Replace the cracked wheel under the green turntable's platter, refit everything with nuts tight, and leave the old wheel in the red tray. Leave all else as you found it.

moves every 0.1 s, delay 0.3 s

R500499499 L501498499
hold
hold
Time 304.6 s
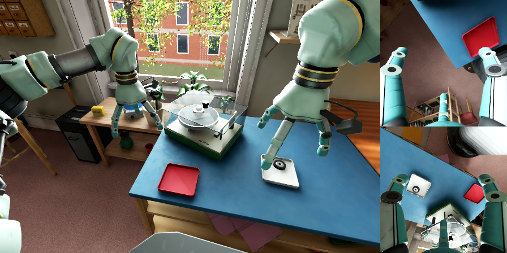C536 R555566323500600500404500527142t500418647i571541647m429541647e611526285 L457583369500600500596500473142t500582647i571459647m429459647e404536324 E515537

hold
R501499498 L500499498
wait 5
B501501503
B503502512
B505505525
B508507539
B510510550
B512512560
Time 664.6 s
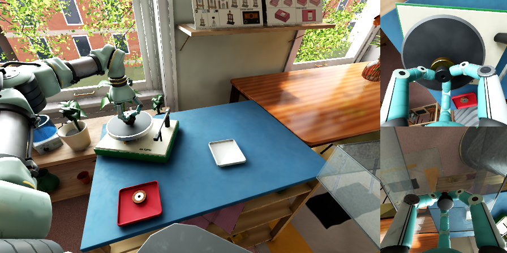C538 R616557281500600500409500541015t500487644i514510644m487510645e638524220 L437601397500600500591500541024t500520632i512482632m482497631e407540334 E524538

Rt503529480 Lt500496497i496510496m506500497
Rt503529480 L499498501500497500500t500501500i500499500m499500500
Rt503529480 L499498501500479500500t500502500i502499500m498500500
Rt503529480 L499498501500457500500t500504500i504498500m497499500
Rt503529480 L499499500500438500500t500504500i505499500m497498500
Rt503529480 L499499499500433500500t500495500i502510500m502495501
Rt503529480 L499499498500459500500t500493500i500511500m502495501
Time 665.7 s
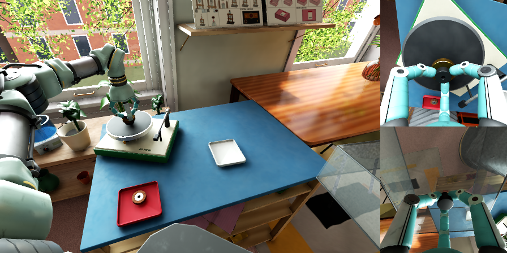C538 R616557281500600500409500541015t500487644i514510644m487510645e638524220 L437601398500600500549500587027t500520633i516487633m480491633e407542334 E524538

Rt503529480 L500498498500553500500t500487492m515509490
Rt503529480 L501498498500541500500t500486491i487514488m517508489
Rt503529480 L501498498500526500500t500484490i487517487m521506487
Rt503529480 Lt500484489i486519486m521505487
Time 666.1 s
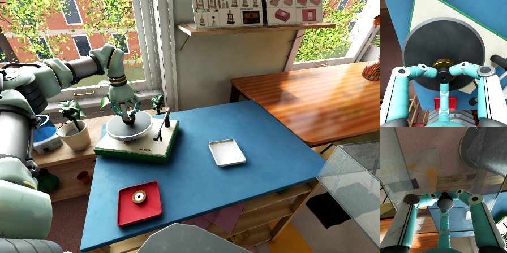C538 R616557281500600500409500541015t500487644i514510644m487510645e638524220 L437601398500600500575500566025t500521633i514486632m481492631e407541333 E524538

Rt503529480 Lm521503487
Rt503529480 Li487521486
Rt503529480
Rt503529480 Lt500487491i488517488m518504489
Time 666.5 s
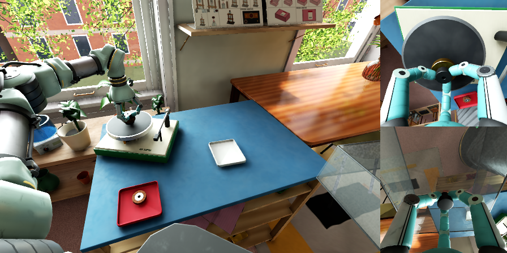C538 R616557281500600500409500541015t500487644i514510644m487510645e638524220 L437601398500600500593500537025t500520633i512483631m480497631e407541334 E524538

Rt503529480 L500497499501498499500t500495497i495506497m507501497
Rt503529480 L500497499501494499500t500501500i500499500m499500500
Rt503529480 L500497499501482499500t500502500i502499500m498499500
Rt503529480 L499495498500471500500t500503500i503499500m497499500
Rt503529480 L499487498500476500500t500504500i504499500m497498500
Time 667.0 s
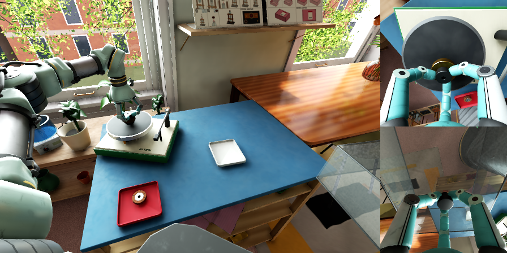C538 R616557281500600500409500541015t500487644i514510644m487510645e638524220 L437601398500600500593500536025t500520633i512482632m480496631e407540334 E524538

Rt503529480 L499477498500490500500t500506500i508501500m496494501
Rt503529480 L500461498500508500500i508503501m498493501
Rt503529480 L500449499500519500500i507504501m499494501
Rt503529480 L500449498500522500500m500496500
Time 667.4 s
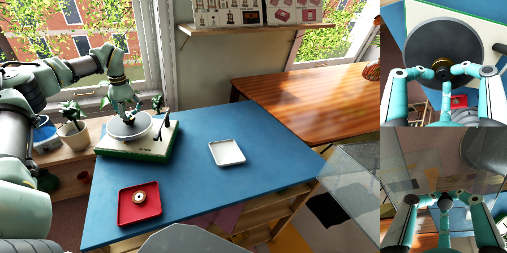C538 R616557281500600500409500541015t500487644i514510644m487510645e638524220 L437599398500600500582500557033t500524633i515481632m477495631e407541333 E524538

Rt503529480 L500457498500519500500i502502500
Rt503529480 L499472498500513500500
Rt503529480
Rt503529480
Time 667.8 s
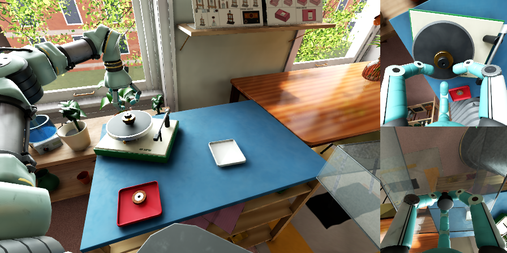C538 R616557281500600500409500541015t500487644i514510644m487510645e638524220 L437586398500600500590499543040t500528633i523485633m476487632e408534333 E524538

Rt503529480
Rt503529480
Rt503529480
Rt503529480
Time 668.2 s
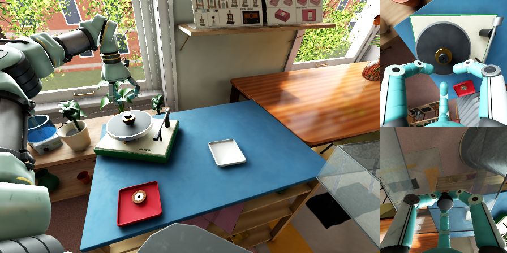C538 R616557281500600500409500541015t500487644i514510644m487510645e638524220 L437581398500600500594500535040t500528633i524486633m475487632e409530332 E524538

Rt503529480 B500500503
Rt503529480 B500500509
Rt503529480 B500500518
Rt503529480 B500500526
Rt503529480 L499499499 B500500533
Rt503529480 B500500540
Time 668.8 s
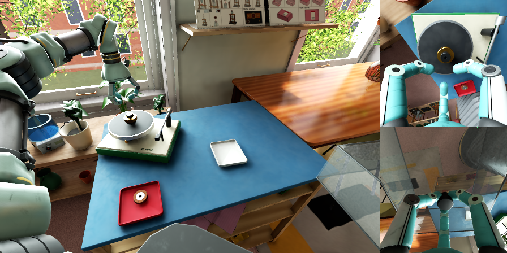C538 R615557281500600500409500541015t500487644i514510644m487510645e638524220 L437581398500600500594500535040t500528633i524486633m475487632e409530333 E524538

Rt503529480 B500500548
Rt503529480 B500500555
Rt503529480 B500500560
Rt503529480 B500500565
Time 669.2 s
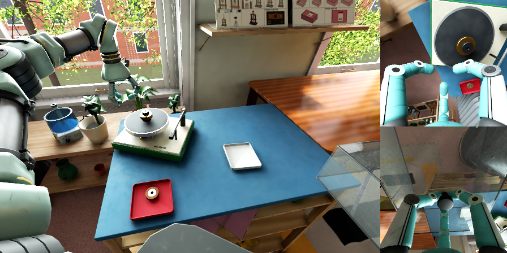C538 R616557281500600500409500541015t500487644i514510644m487510645e638524217 L437581398500600500594500535040t500528633i524486633m475487632e411530334 E524538

Rt503529480 B500500571
Rt503529480 B500500576
Rt503529480 B500500580
Rt503529480 B500500583
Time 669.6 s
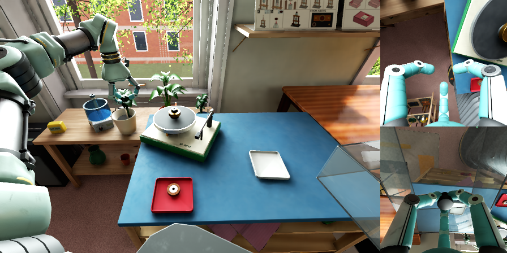C538 R616557281500600500409500541015t500487644i514510644m487510645e638524216 L437581398500600500594500535040t500528633i524486633m475487632e412530335 E524538

Rt503529480 B500500585
Rt503529480 B500500587
Rt503529480 B500500588
Rt503529480 B500500589
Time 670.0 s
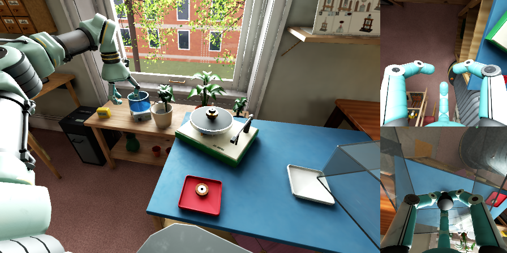C538 R616557281500600500409500541015t500487644i514510644m487510645e638524215 L437581398500600500594500535040t500528633i524486633m476487632e413530335 E524538

Rt503529480 B500500588
Rt503529480 B500500588
Rt503529480 B500500586
Rt503529480 B500500583
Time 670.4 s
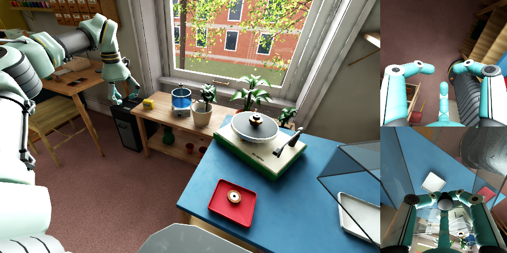C538 R615557281500600500409500541015t500487644i514510644m487510645e638524215 L437581398501600500594500535040t500528633i524486633m476487632e413530335 E524538

Rt503529480 B500500580
Rt503529480 B500500577
Rt503529480 B500500572
Rt503529480 B500500567
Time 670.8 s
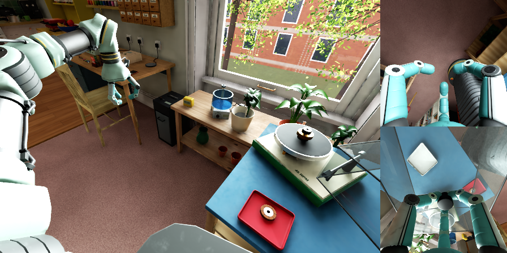C538 R616557281500600500409500541015t500487644i514510644m487510645e638524216 L437581398501600500594499535040t500528633i524486633m476487632e413530335 E524538

Rt503529480 B500500561
Rt503529480 B500500556
Rt503529479 B500500549
Rt503529480 B500500542
